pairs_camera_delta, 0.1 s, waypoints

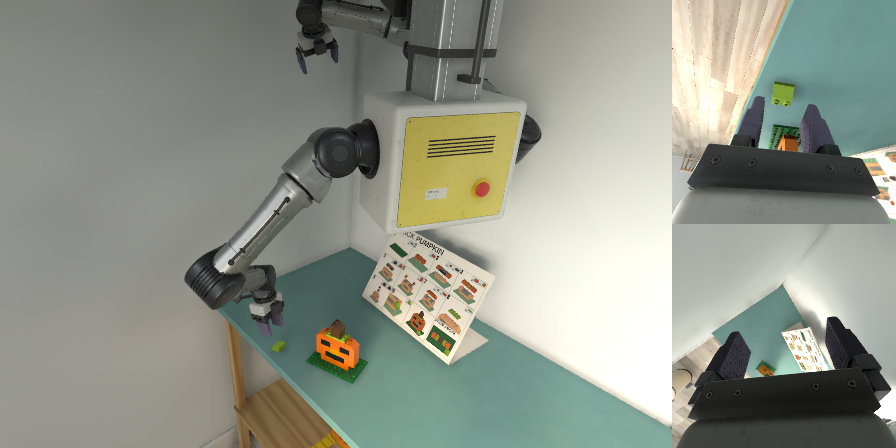R -53 -504 1336, 10 53 84, 92 -38 13, 94. L -198 316 1320, 13 92 36, 51 -37 78, 46. Base. Camera 947, 2 -90 -44

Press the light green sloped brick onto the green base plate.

R: position x=+0 y=+1 z=+0 | L: position x=+0 y=+13 z=+4 rotation rx=+0.1 ry=-0.1 rz=+0.3 | base forward=+0 left=+0 turn_left=+0.0
